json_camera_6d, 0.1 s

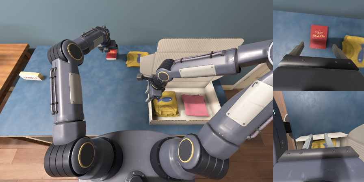R 61 27 676, -26 47 84, 2 -87 49, 41. L -192 -290 929, 0 10 99, 100 0 0, 100. Base. Head 0 60. Camera 738, 0 -49 -87
{"right": {"position": [0.061, 0.027, 0.676], "rotation": [-0.966, -0.143, -0.213, 0.020, -0.870, 0.493], "gripper": 0.041}, "left": {"position": [-0.192, -0.290, 0.929], "rotation": [-0.005, -0.995, 0.103, 1.000, -0.004, 0.005], "gripper": 0.100}, "base": [0.000, 0.000, 0.000], "head": [-0.001, 1.051]}

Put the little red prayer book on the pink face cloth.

{"right": {"position": [0.060, 0.027, 0.676], "rotation": [-0.966, -0.143, -0.214, 0.019, -0.869, 0.494], "gripper": 0.041}, "left": {"position": [-0.193, -0.292, 0.948], "rotation": [-0.003, -0.995, 0.099, 1.000, -0.003, 0.005], "gripper": 0.100}, "base": [0.000, 0.000, 0.000], "head": [-0.001, 1.051]}
